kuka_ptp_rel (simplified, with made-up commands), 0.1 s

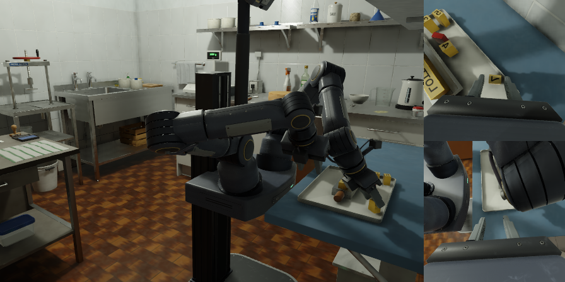R joints 90 50 112 114 149 -81 -58, 327 -233 149, 1 60 -80, 100 -2 0, 39. L joints -45 62 9 75 122 -77 122, 482 -102 43, 42 41 -81, 70 -72 0, 44. Torso joints 453. Base. Camera 569 -1057 456, -55 79 -27, 82 57 0

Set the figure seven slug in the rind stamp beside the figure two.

L: PTP_REL {A1 0.03, A2 0.00, A3 -0.04, A4 0.21, A5 -0.11, A6 0.30, A7 0.28}
L: GRIP(4.4)
